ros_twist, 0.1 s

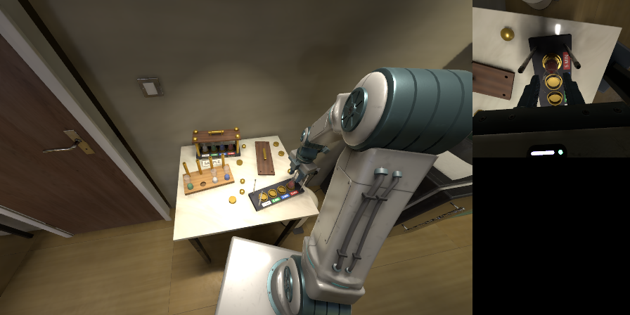R 460 -1 113, 0 1 -100, -83 -56 -1, 36. Base. Head 13 48. Camera 1 167 693, 65 15 -74, 22 -98 0

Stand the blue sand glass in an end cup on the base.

twist: {linear: {x: 0.001, y: -0.004, z: 0.049}, angular: {x: 0.00, y: 0.00, z: 0.00}}
gripper: {position: 0.042}
cmd_vel: {linear: {x: 0.000, y: 0.000}, angular: {z: 0.00}}
head: {pan: 0.00, tilt: 0.00}
